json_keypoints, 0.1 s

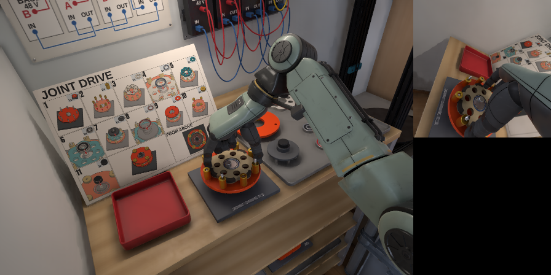R 538 43 79, 1 2 -100, 43 90 2, 68, tips 19 -5 149, 20 112 150, 8 53 76, -13 50 68. Base. Camera 155 265 504, 72 -31 -62, -48 -87 -11
{"arm": {"points": [537.0, 41.1, 198.6, 518.9, 3.5, 77.7, 557.0, 83.3, 79.5], "thumb": [19.1, -4.9, 149.0], "index": [19.6, 112.4, 150.3], "middle": [8.2, 53.1, 76.3], "ring": [-13.5, 50.5, 68.1]}, "base": [0.0, 0.0, 0.000]}

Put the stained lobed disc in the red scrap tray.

{"arm": {"points": [537.0, 40.9, 204.5, 522.2, 10.4, 83.7, 553.8, 76.5, 85.4], "thumb": [19.3, 8.0, 150.9], "index": [20.3, 100.9, 151.1], "middle": [8.2, 53.2, 75.9], "ring": [-13.4, 50.6, 67.7]}, "base": [0.1, 0.0, 0.000]}
